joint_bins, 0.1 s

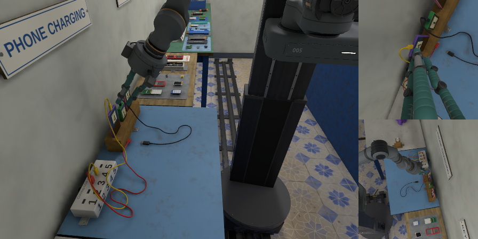R joints -1 83 52 105 7 -15 27, 285 -538 207, 7 -58 -81, -94 24 -25, 27. Torso joints 919. Base. Camera 837 -206 588, -77 -20 -61, -23 97 -3

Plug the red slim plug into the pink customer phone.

123 127 126 139 147 115 95 55 128 128 128 128
